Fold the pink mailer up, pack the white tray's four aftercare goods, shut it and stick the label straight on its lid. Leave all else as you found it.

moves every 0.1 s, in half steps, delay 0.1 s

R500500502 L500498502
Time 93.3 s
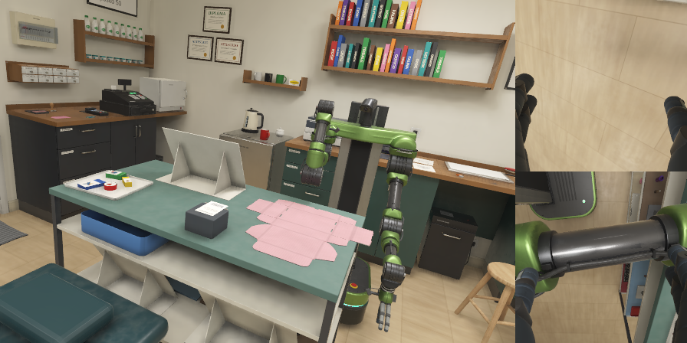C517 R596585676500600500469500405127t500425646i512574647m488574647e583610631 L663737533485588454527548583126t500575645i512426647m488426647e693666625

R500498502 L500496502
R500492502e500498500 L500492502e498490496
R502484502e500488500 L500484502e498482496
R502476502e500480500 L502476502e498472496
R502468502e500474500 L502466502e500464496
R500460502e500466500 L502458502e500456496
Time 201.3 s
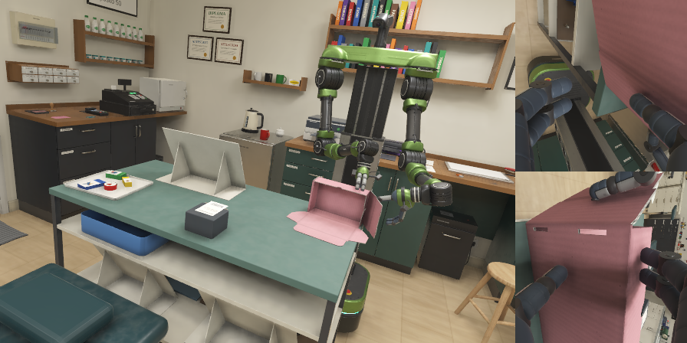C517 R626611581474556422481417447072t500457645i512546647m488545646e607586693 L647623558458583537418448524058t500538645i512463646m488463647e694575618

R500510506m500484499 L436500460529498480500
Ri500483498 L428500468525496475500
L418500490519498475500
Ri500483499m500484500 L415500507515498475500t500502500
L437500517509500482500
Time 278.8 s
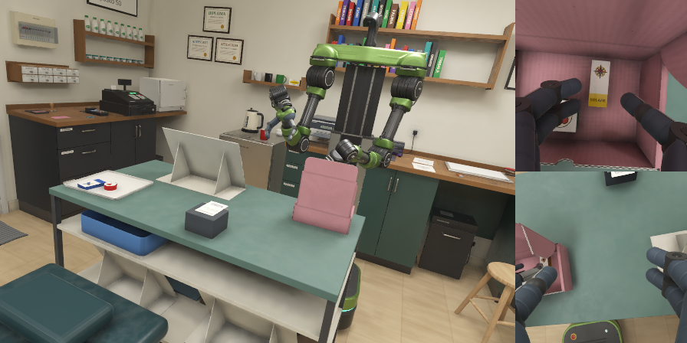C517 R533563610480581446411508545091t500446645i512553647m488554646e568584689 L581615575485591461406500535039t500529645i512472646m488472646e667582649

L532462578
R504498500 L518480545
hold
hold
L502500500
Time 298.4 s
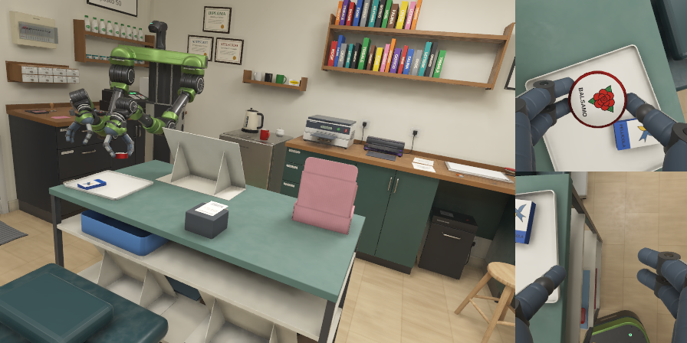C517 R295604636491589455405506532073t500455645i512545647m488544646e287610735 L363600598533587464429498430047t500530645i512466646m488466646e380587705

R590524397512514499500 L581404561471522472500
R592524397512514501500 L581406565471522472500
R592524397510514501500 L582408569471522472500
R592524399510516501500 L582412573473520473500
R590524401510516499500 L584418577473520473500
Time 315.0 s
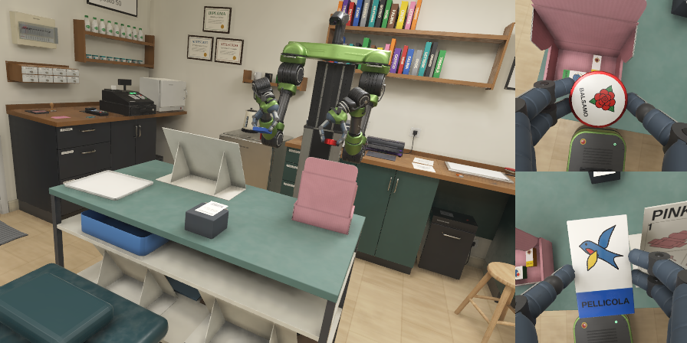C517 R518558621485583447409509540053t500466645i512535647m488536646e533583702 L591558595481587454405496531048t500531646i512466646m488466646e637582660

B502545500
B501542500
B501538499
B501534499
B501530499
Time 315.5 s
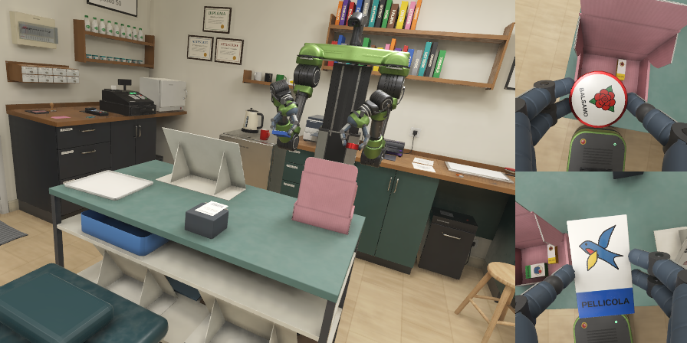C517 R538558613484583447409509541053t500466645i512535647m488536646e554583694 L612558586481587454405496531048t500531646i512466646m488466646e658582651

B501526500
B501522500
B501518500
B500514499
B500509500
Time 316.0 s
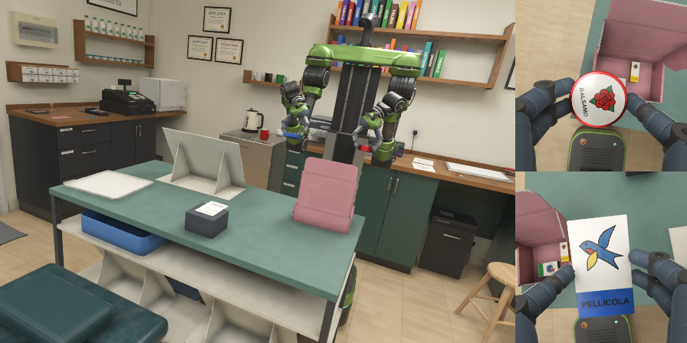C517 R550558608484583447409509541053t500466645i512535647m488536646e566583689 L623558582481587454405496531048t500531646i512466646m488466646e670582646

B500504500
hold
hold
hold
hold
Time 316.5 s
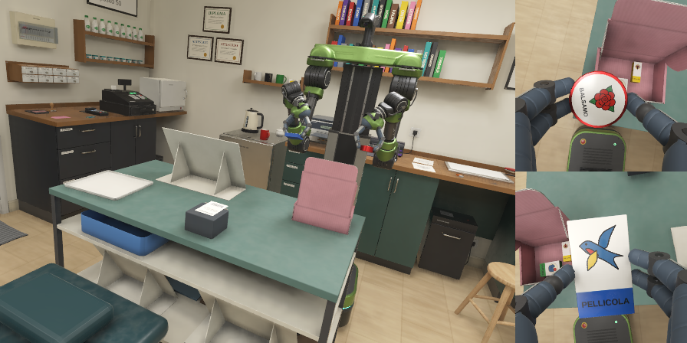C517 R550558608485583447409509541053t500466645i512535647m488536646e569583688 L624558582481587454405496531048t500531646i512466646m488466646e673582645

hold
R502534498510502503500 L486538495504502498500
R500572494518504503500 L466580490508502496500
R500606492526504505500 L451614485512502493500
R500614492528506506500 L445624485512504493500
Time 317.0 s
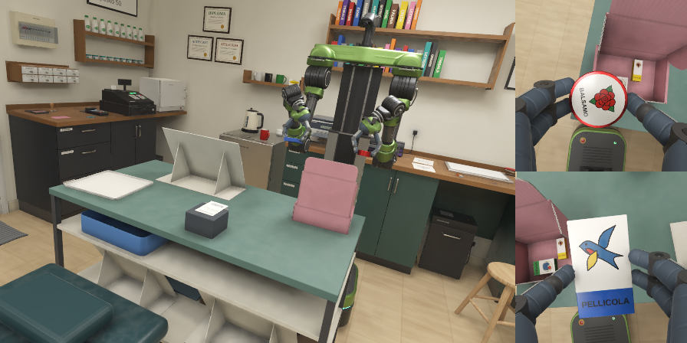C517 R550565607483586452410506542053t500466645i512535647m488536646e570584689 L621566580482588457405496532048t500531646i512466646m488466646e673583647

R500616492530506508500 L445626485512504493500
R500610492528506506500 L447628487512504493500
R500578496520504505500 L447628485510504493500
R500542500 L447626485510504495500
L447626487510502495500
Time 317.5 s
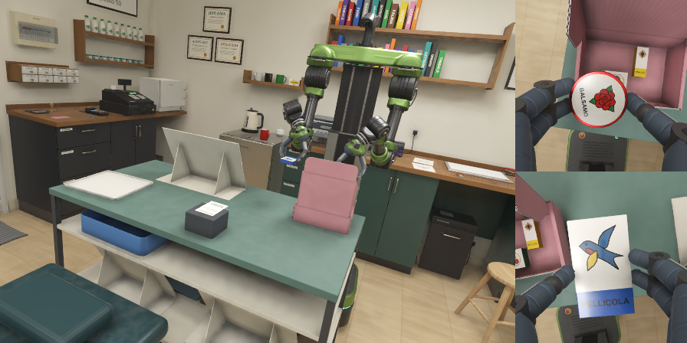C517 R550586606478593470411494546053t500466645i512535647m488536646e575586694 L609592577486593465406499534048t500531646i512467646m488466646e673584653

R502502502 L449620489510502495500
L464586492508502496500
L480548497504502498500
hold
L500502502
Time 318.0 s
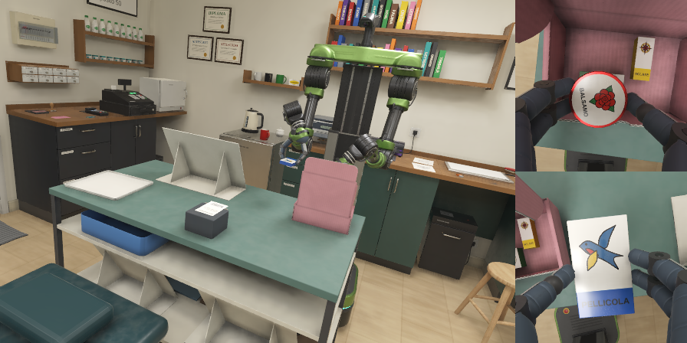C517 R550587606478593470411494546053t500466645i512535647m488536646e575586694 L601611575489595471406500535048t500531646i512467646m488466646e671584653

hold
hold
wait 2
R502500500 L500498498
hold
R502498500
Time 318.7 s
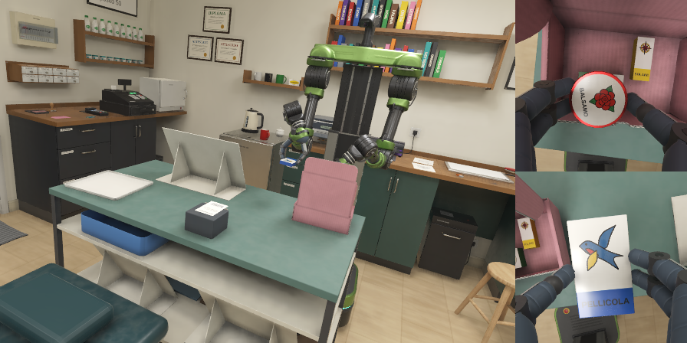C517 R550587606478593470411494546053t500466645i512535647m488536646e575586694 L601611575489595471406500535048t500531646i512467646m488466646e671584653

hold
hold
L500536500
L500572496
L500598498
L502594498
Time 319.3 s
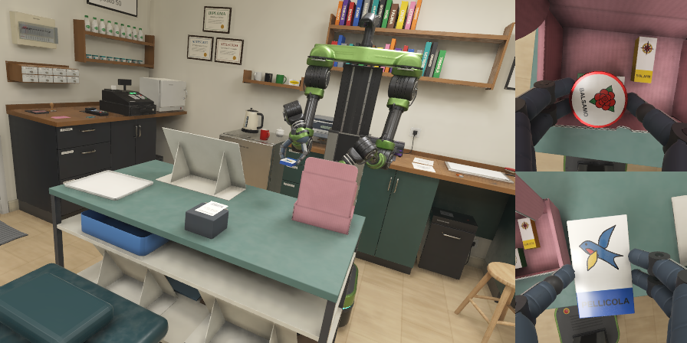C517 R550587606478593470411494546053t500466645i512535647m488536646e575586694 L601616574489595471406500535048t500531646i512467646m488466646e671584653

L502574502
L502554502
L502530502
hold
hold
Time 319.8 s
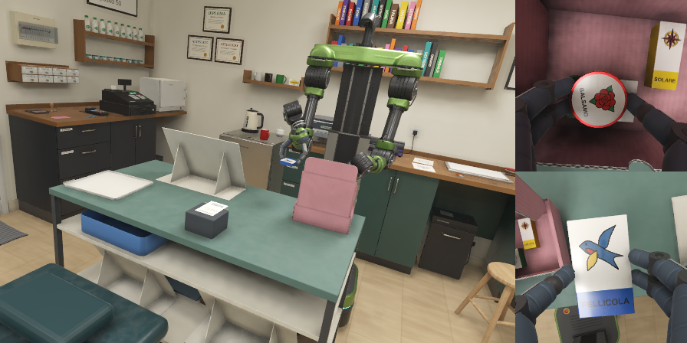C517 R550587606478593470411494546053t500466645i512535647m488536646e575586694 L601630574489595471406500535048t500531646i512467646m488466646e673585655

hold
R523506491500498498500t500518495i500484496m500485498 Lt500489497i500514497m500503499
R545514482502496494500t500526492i500478494m500479496 Lt500496499i500505499m500501500
R563518475502494494500i500477494m500478496 Lt500501500i500499500m500499500
R568520474502494494500t500526492m500477495 Lt500502500i500498500m500498500
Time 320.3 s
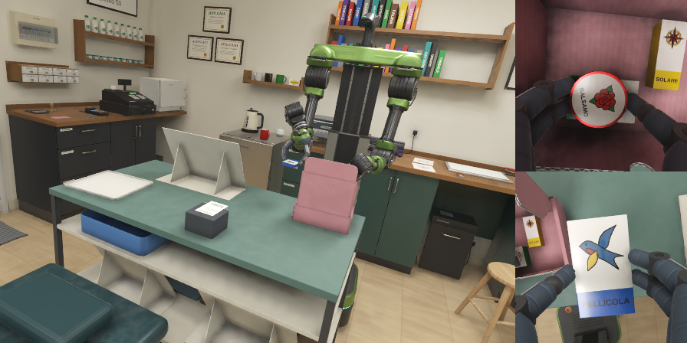C517 R554589604480593471411495544052t500467645i512535646m488536646e575586694 L601631574489595471406500535049t500532645i512466646m488466646e673585655

R570520472500494494500 Lt500503500i500497500m500496500
R568522470500494492500 L502492502t500504500i500496500m500495500
R568524468500494492500 L500460502t500510500i500492500m500489500
R564524465500494494500 L502422504500502502500i500495500m500493501
R562526463500494494500 L507400516498506508500m500497501
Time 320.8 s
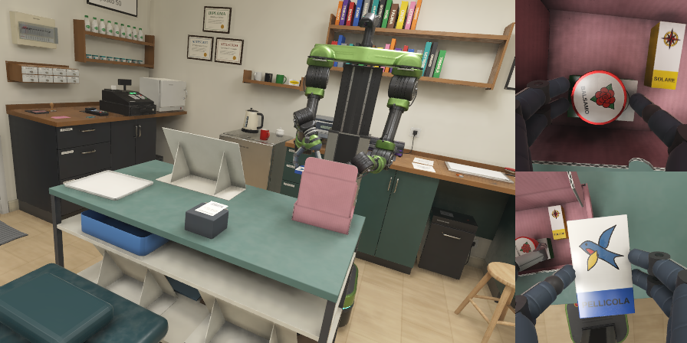C517 R568594597485595471409498541052t500467645i512535646m488536646e578586692 L601628574489595471406500535064t500540646i512459646m488458646e673585655

R558528461 L516400533493510514500t500502500
R554530457500496496500 L521414547491512516500
R549532453500496498500 L525424551491510514500m500501500
R539534450500496498500 L534438536492506508500
R527538445 L547450515494500502500
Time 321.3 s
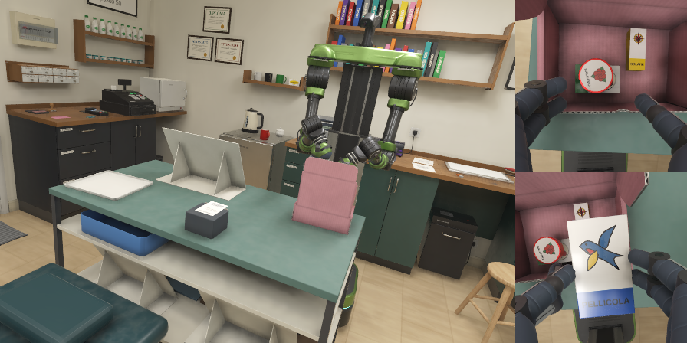C517 R579600588488595471407500538052t500467645i512535646m488536647e580585689 L604610581479592467409494541069t500544646i512458646m488457647e676586659

R517540443 L563460487496496496500
R509540438500498500500 L578466466496492492500
R503540438 L589470449499488486500
R499536440498496502500 L595474439499486484500
R498526458 L595480441499480482500
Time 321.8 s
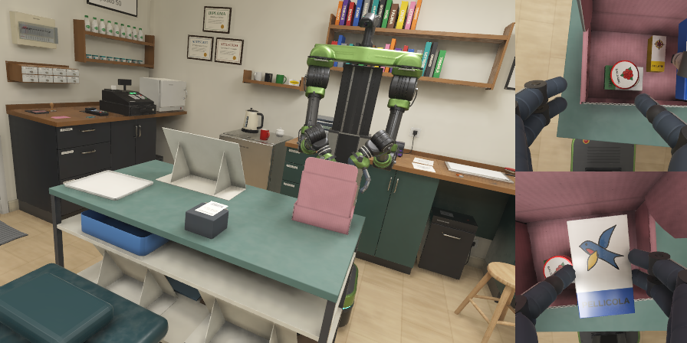C517 R582609576489595472407500536052t500467645i512535646m488536646e580582681 L618602576484592464407499538069t500544646i512458646m488457647e679587660

R499512478 L591486449497476480500
L587488457495472478500
L584490463493470478500
L584490463493470478500
L578492464495470478500
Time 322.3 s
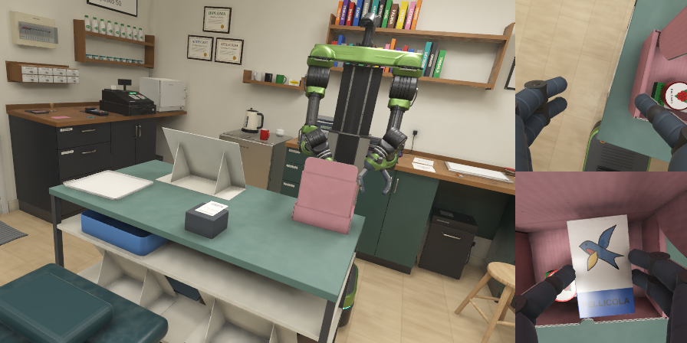C517 R582611571489595471406500535052t500467645i512535646m488536647e580581677 L637599565504592461403513521069t500544646i512458646m488457647e680586656

L558494473
L531496486498488492500
hold
L502498502498498498500
hold
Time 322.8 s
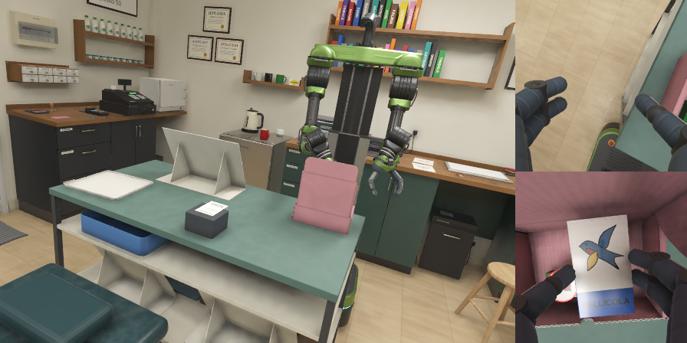C517 R582611571489595471406500535052t500467645i512535646m488536647e580581677 L646599561515591460403521509069t500544646i512458646m488457647e680585653

hold
hold
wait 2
L500500504
hold
hold
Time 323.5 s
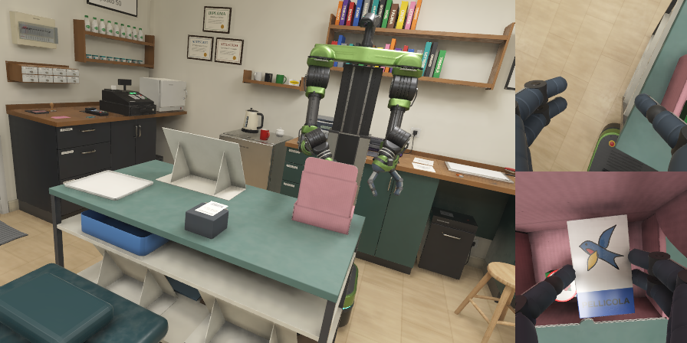C517 R582611571489595471406500535052t500467645i512535646m488536647e580581677 L646599561516590460403521509069t500544646i512458646m488457647e680585654

hold
R500536502
R500572502
R500598504
R500596504
R500576504
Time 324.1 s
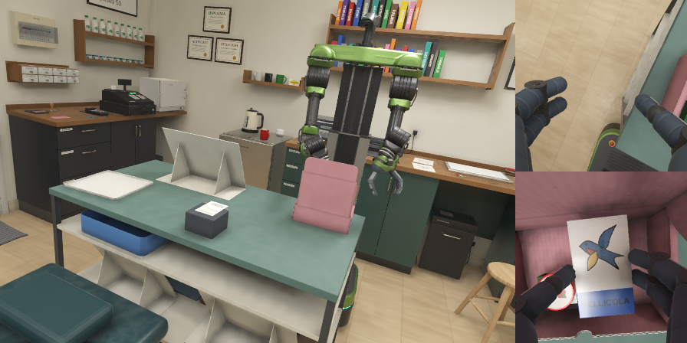C517 R582620571489595471406500535052t500467645i512535646m488536647e580581679 L646599561516590460403521509069t500544646i512458646m488457647e680585654

R500554504
R500528502
R500512502
hold
hold
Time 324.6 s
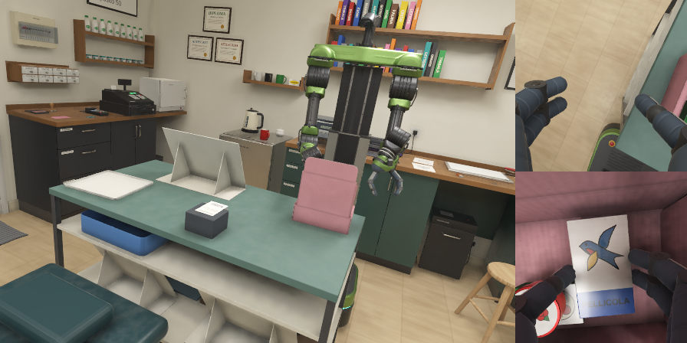C517 R581631571489595471406500535052t500467645i512535646m488536646e580582680 L646599561516590460403521509069t500544646i512458646m488457647e680585654

Rt500520495i500482496m500482497 L496502500512492509500t500504500i500495501m500496500
Rt500507499i500494499m500494499 L492504498521484515500t500513500i500487501m500488500
R500500502t500499500i500501500m500501500 L488506495531478522500t500520500i500480500m500480500
R500494502t500498500i500502500m500502500 L488508493533476524500t500519500i500481500m500481500
R500456502t500497500i500503500m500503500 L488508493535476526500i500488499
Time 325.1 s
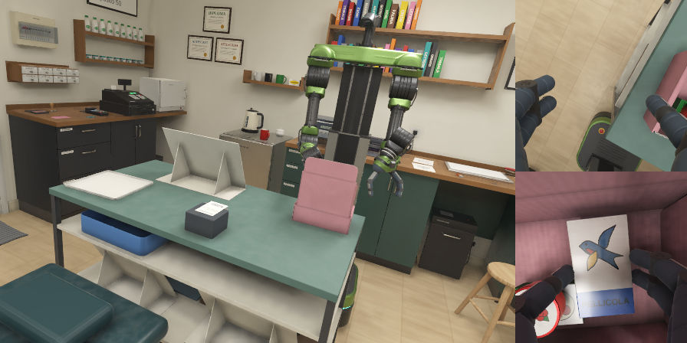C517 R581631571489595471406500535056t500465645i512537646m488537647e580582680 L645600561511595472401512503100t500559646i512442647m488442647e679584650

R502416506t500497500i500504500m500504500 L488508495535476526500
R512396531498500500500t500494500i500504500m500505500 L488508495535476526500
R523402561496500502500m500503500 L490508495533474526500
R535418592492500506500m500501500 L490508495533474526500
R538430602488500507500 L490506497531476524500
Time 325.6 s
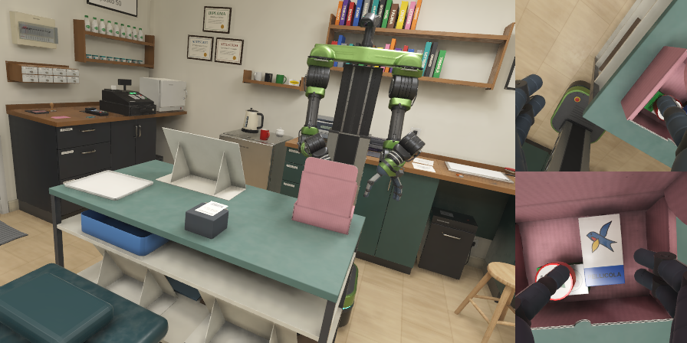C517 R584616577488594469406500535066t500458645i512541646m488542647e581583683 L642602560496600497401496486116t500567646i512434647m488434647e679582642

R528454582 L492504500523484517500
R515474547
hold
hold
hold
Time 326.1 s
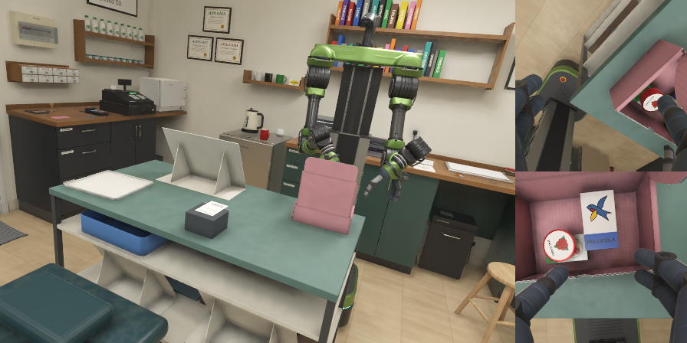C517 R588608589486592465406499535067t500458645i512541646m488542647e583587695 L641603559487599509404489476116t500567646i512434646m488434647e680580638

hold
R502476494486498507500t500492500i500508500m500508500 L498502502510492509500
R503452484473496515500t500483500i500517500m500516500 L494504500521484515500
R503432474463494520500t500480501i500521500m500523500 L490508497531478522500
R502426468459494522500t500475500i500522500m500521500 L490508495535476524500
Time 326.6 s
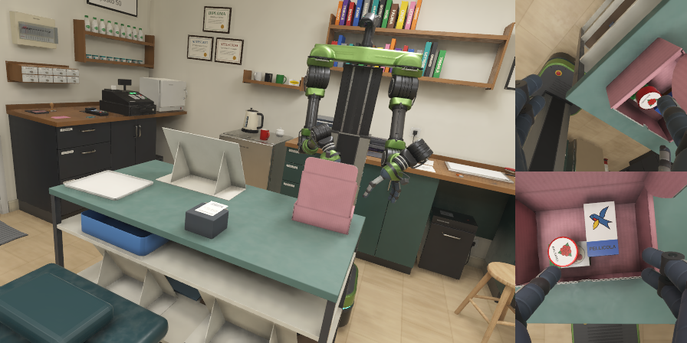C517 R588604587482588457406498534090t500446645i512553647m488553647e583587696 L640604559481597515405486471116t500567646i512434646m488434647e681580638

R500424466457494522500i500514500m500513500 L490510495535476526500
R500424464457494524500i500510500m500510500 L490510495535476526500
R498422464457496524500i500505500m500505500 L490510495533474526500
R500424464459496524500 L488508495533474526500
R500424464459494524500 L488510497533474524500
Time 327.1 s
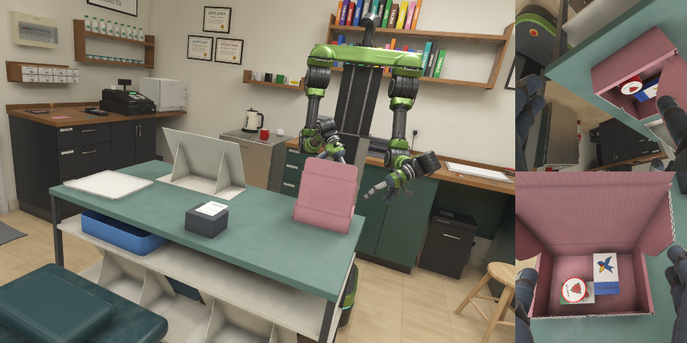C517 R588588578472568433406492532127t500425645i512574647m488574647e584587699 L637606558461586532415480451116t500567646i512434646m488434647e683578634

R500424462459494524500 L490510497535476524500
R498424462457494524500 L490510497535476524500
R498422462457496522500 L490510497535476526500
R498424462457496522500 L490510497535476526500
R500424462457496524500 L488510497533476526500
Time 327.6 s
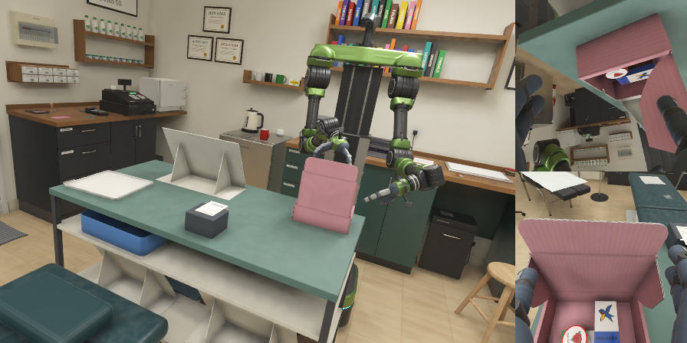C517 R587572570465541416406486532127t500425645i512574647m488574647e585587699 L635608558440568543429481432116t500567646i512434646m488434647e685577632

R500424462459496524500 L488510497533476524500
R500426464461496524500 L490510497533474524500
R499446474471498516500 L490512499535476524500
L490512499535476524500
L488512499535476526500
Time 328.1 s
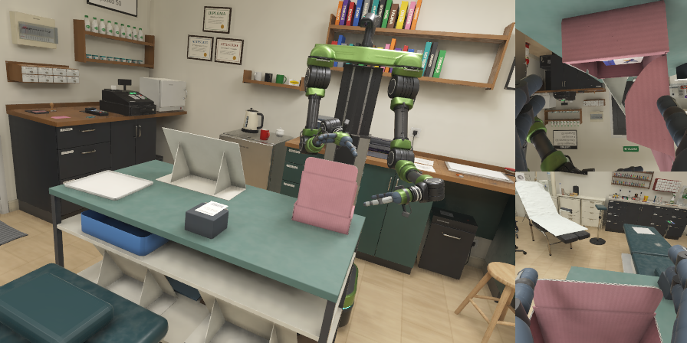C517 R587558562463512408408480534127t500425645i512574647m488574647e585587696 L632610557423545545445488417116t500567646i512434646m488434647e687578632

L488512499535476526500
L488512499535476524500
L490510499533476522500
L492506500523482515500
hold
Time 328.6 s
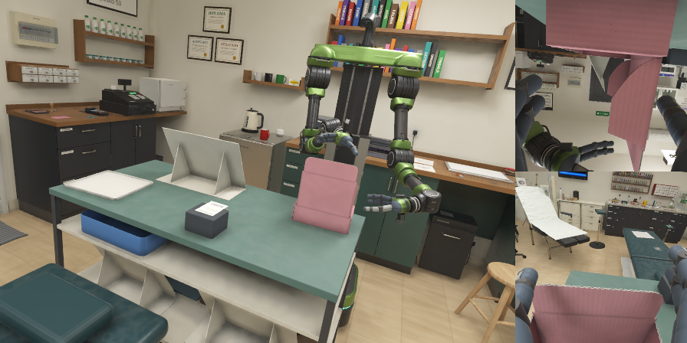C517 R588557561463511408408480534127t500425645i512574647m488574647e585587696 L629612556410520539461502408116t500567646i512434646m488434647e687578634

L498500502504496504500
hold
hold
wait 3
R498498504 L498496504
hold
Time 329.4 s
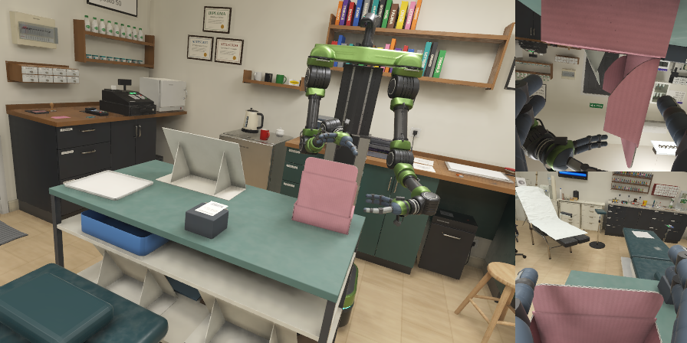C517 R587557561463511408408480534127t500425645i512574647m488574647e585587696 L629612556408516537463504407116t500567646i512434646m488434647e687579635

hold
hold
R490504491 L486508507502500498500
R483510479498498500500 L473518513
R478512471 L461528518504498496500
R476512469498498502500 L457530520504498496500
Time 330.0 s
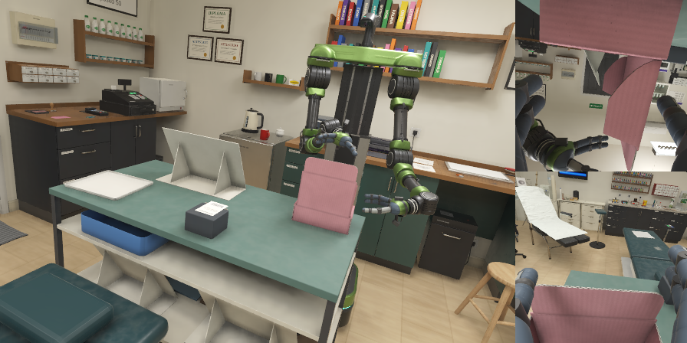C517 R586558560463511408408480534127t500425645i512574647m488574647e585586695 L627613556409516537463505407116t500567646i512434646m488434647e687579635

R479512473498500502500 L457530520504496496500
R481510477 L463530518504496498500
R483510479 L473530515504498498500
R485512483498500502500 L485530509502498498500
R492524496496500502500 L492522506
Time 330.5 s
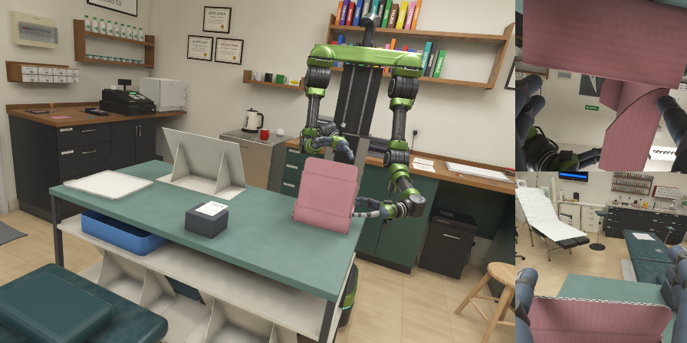C517 R582560554464509407408480534127t500425645i512574647m488574647e584586692 L619620560408517536465508407116t500567646i512434646m488434647e684580638

R501538514494500502500
R514544543490500503500
R524542565486500505500
R528546578 Lt500501499
R528558578498498504500t500499500
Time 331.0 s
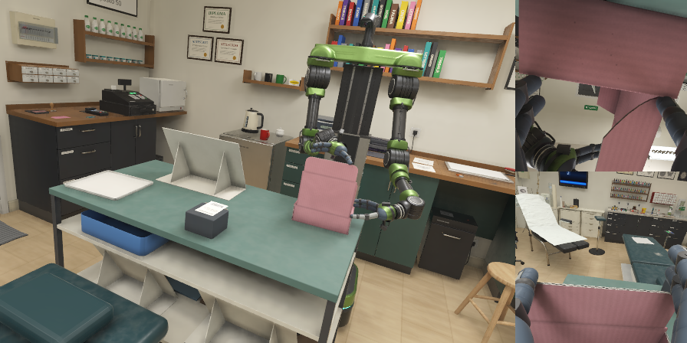C517 R583566558464503407408481535127t500426645i512574647m488574647e584587698 L619621560408517535466508406116t500567646i512433646m488434647e684580637

R519566559514494501500
R510572537530488502500 L498510502i500500501
R501574512544484502500t500497499
R496556494546480503500t500497499
R495534488546478501500 Lt500499500
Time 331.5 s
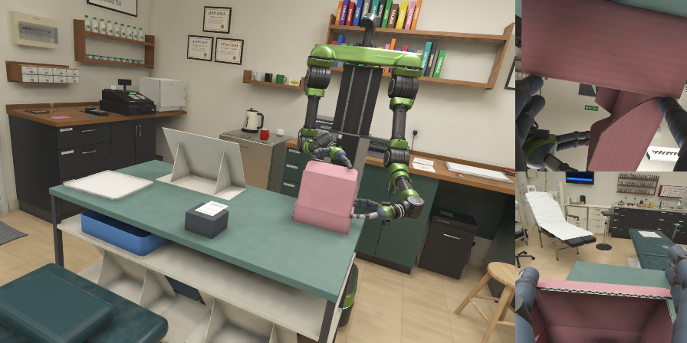C517 R588576570469510405406483529127t500425646i512574647m488574647e584588711 L619621560408517536465509407117t500568645i512434647m488434647e684579636

R495524486546476501500 Li500501500
R495518484546474501500 Lt500501500i500502500
R495516480544474498500 Li500502500
R493516480544476496500
R495518482544480494500t500501500 Lt500500501
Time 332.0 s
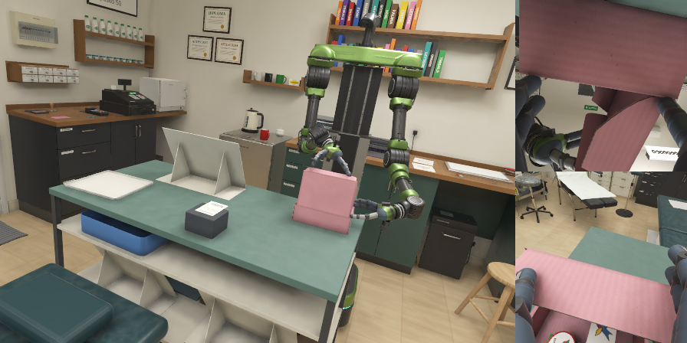C517 R587581567486539409402479506127t500424645i512574647m488574647e583587699 L619621560408517535466508406116t500567645i512433646m488434647e684580637

R498524494545488490500 Li500502501
R502530508543498490500 Li500503501
R510542533540510496500t500502501 Lt500501500
R517552553536518506500
R524562565533522514500t500503502
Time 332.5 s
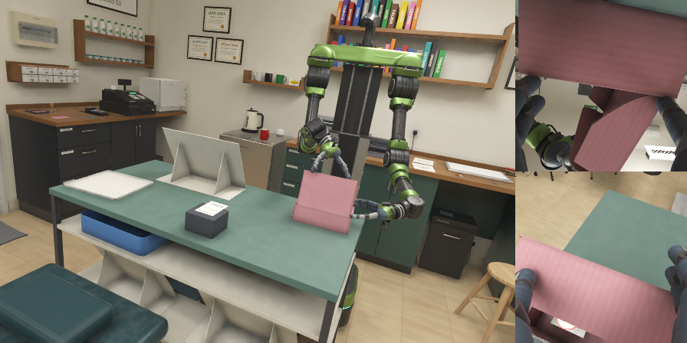C517 R588587566496564423401487494127t500423644i512574647m488574647e581584686 L619621560408517535466508406116t500567646i512433646m488434647e684580637

R524568565533522516500t500504502 Li500504501
R523572557533524514500 Lt500501499
R518572545537526512500t500505502
R514576537540528510500
R510572531538528508500t500505502
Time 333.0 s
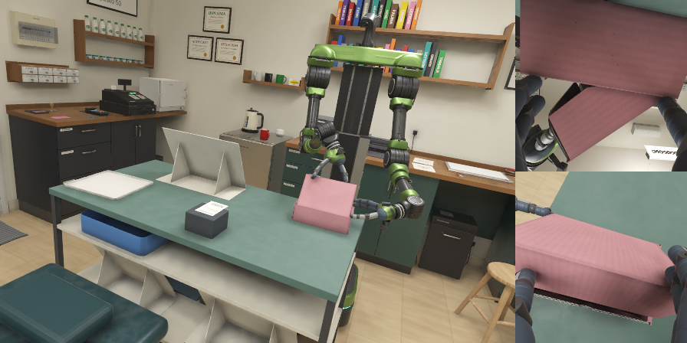C517 R592600579481579442402480504127t500423645i512574647m488574647e584586692 L619621560408517535466508406116t500568645i512434647m488434647e684580637

R507554522528522506500t500506502
R501532512
Rt500507502
hold
Rt500507503m500499500
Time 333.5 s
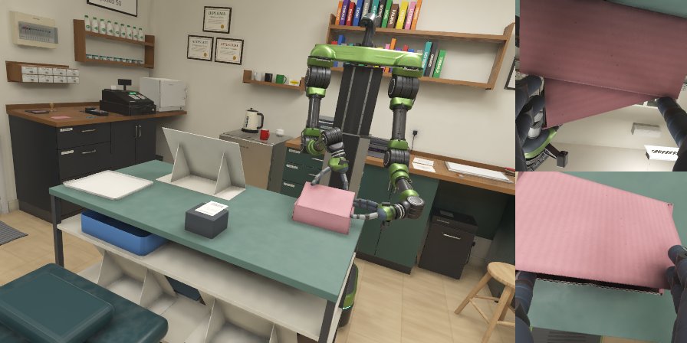C517 R594610584473587459404476511127t500423644i512574647m488574647e586585690 L619621560408517535466509406116t500567645i512433647m488434647e684580637

hold
R496510504504502498500t500507503
R499528514511500491500m500499500 Li500504501
R499538520513498481500
R499538524510494470500t500507503 Lt500500501
R497532522504494460500
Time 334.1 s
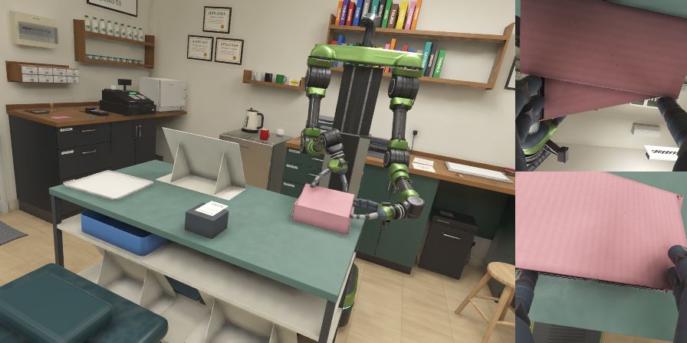C517 R595613586477590463403479509127t500426646i512574647m488575646e585585690 L619621560408517535466509406116t500567645i512434647m488434647e684580637

R495530518498498456500t500501501
R495524510496502460500t500496499m500499501
R496516506t500495498
R498508502t500496498m500498501 Lt500497501i500504501m500503501
Lt500493501i500507501m500506501
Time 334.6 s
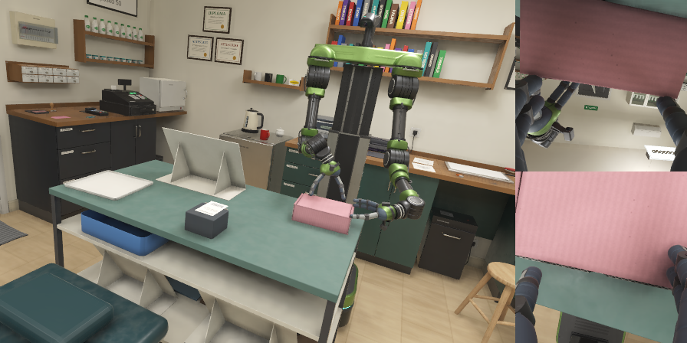C517 R595619588501593463400504507127t500427647i512574647m488575646e583586694 L619621560408517535466508406116t500567646i512434647m488434647e684580637

Lt500492501
R500502500500500498500m500497501 Li500507502m500504501
Lt500495501i500507502m500501500
Lt500497501i500506502m500499500
Lt500499500i500505501m500498499
R500496502 L504504504t500499500i500503501m500497499
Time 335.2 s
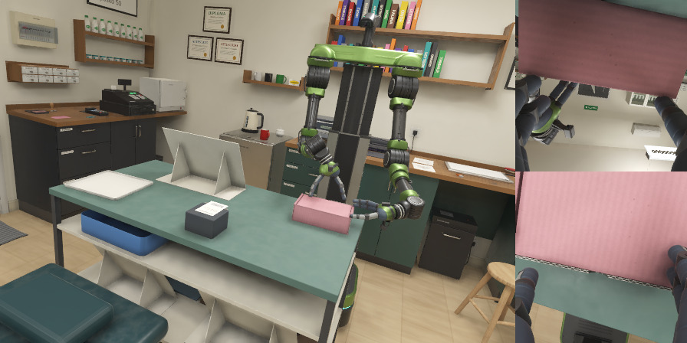C517 R595619588503593463400506507127t500425645i512574647m488575646e582586694 L619621560408517535466508406112t500565646i512433646m488439648e684580637

R500474502498500500500m500496501 L522480497498502500500t500499500m500497499
R502450500498500502500 L547452487494504502500t500499500i500502500
R502428500496498506500m500501500 L575430476490506501500i500502500
R504424500496498506500 L590426471488506501500t500502500i500498500m500498500
R504444504496498506500 L571448478490506499500i500498500m500498500
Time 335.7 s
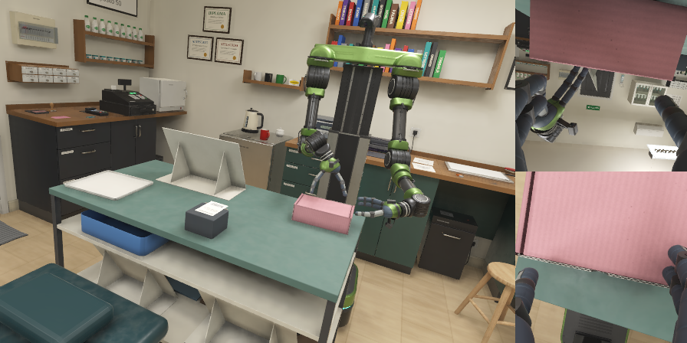C517 R595613588502593462400505507127t500425645i512574647m488572647e582586693 L624616558408517536464506407112t500565646i512436647m488436647e686580637

L541472488
R500490502
hold
hold
hold
